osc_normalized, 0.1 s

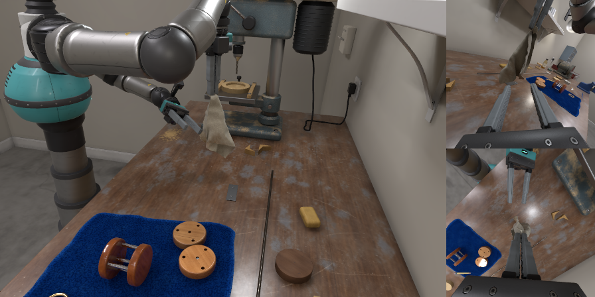R 336 -277 246, 0 2 -100, 100 1 0, 2. L 317 -195 111, -1 -99 -12, -89 -5 45, 43. Camera -61 -915 466, 50 73 -46, 84 -55 4

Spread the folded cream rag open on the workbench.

[-0.002, -0.001, 0.001, 0.001, 0.007, -0.076, 0.91, -0.003, -0.015, 0.000, -0.003, 0.024, 0.011, -0.08]
